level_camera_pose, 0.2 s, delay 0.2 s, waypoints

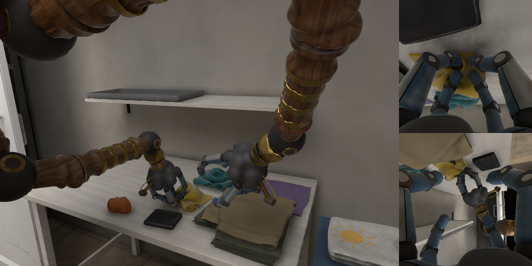R 55 346 745, -47 64 60, -84 -54 -8, 110, tips 0 -65 179, 64 0 179, 0 65 179, -65 0 179. L -119 518 968, 22 92 31, -96 27 -11, 22, tips 0 20 178, 23 -1 179, 0 -21 179, -23 -1 179. Base. Camera 545, -1 25 97, 100 3 0
R514586436453564560416446492110t500500500i500500500m500500500r500500500 L470630492522592531404527489022t500500500i500500500m500500500r500500500 B500500500

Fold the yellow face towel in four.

R514586436453564561416446493110m500500499r500500499 L470631491522593530404526488014t500497501i495501499m500506500r506501499
